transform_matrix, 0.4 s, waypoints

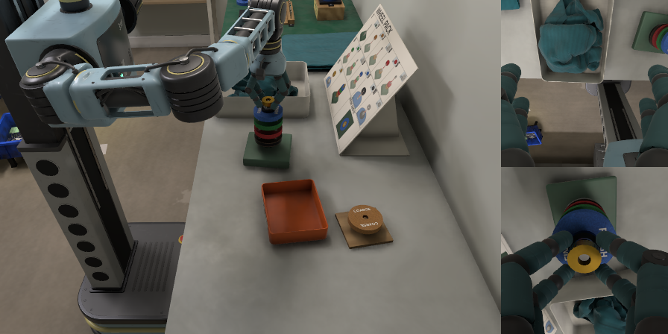R 472 -15 178, 0 0 -100, -97 22 0, 20, tips 19 -18 131, 19 18 131, -19 19 131, -19 -18 131. L 479 233 397, 0 0 -100, 0 -100 0, 112, tips 19 66 131, 19 -66 131, -19 -66 131, -19 66 131. Base. Camera 456 -877 716, -3 75 -66, 100 1 -3
right matrix: -0.225 -0.974 0.000 0.472 -0.974 0.225 0.000 -0.015 0.000 0.000 -1.000 0.178; gripper: 0.020; thumb: 0.019 -0.018 0.131; index: 0.019 0.018 0.131; middle: -0.019 0.019 0.131; ring: -0.019 -0.018 0.131
left matrix: 1.000 0.001 -0.001 0.479 0.001 -1.000 0.000 0.233 -0.001 0.000 -1.000 0.397; gripper: 0.112; thumb: 0.019 0.066 0.131; index: 0.019 -0.066 0.131; middle: -0.019 -0.066 0.131; ring: -0.019 0.066 0.131
base: 0.000 0.000 0.000

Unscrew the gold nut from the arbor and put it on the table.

right matrix: -0.949 -0.314 -0.001 0.472 -0.314 0.949 -0.001 -0.016 0.002 0.000 -1.000 0.178; thumb: 0.019 -0.019 0.131; index: 0.019 0.019 0.131; ring: -0.019 -0.019 0.131
left matrix: 1.000 0.001 -0.002 0.479 0.001 -1.000 0.000 0.233 -0.002 0.000 -1.000 0.397
